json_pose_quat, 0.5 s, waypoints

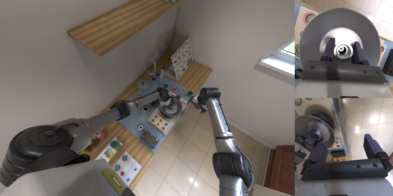R 628 -45 1082, 0 0 -100, 0 -100 0, 94. L 593 94 949, 14 -63 -77, -98 -22 0, 43. Base. Camera 209 41 1713, 36 30 -88, 64 -77 0
{"right": {"position": [0.628, -0.045, 1.082], "rotation": [0.000, 1.000, 0.000, 0.000], "gripper": 0.094}, "left": {"position": [0.593, 0.094, 0.949], "rotation": [0.215, 0.734, -0.587, 0.266], "gripper": 0.043}, "base": [0.000, 0.000, 0.000]}

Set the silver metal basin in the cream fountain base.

{"left": {"position": [0.594, 0.095, 0.929], "rotation": [0.215, 0.733, -0.588, 0.266], "gripper": 0.033}}
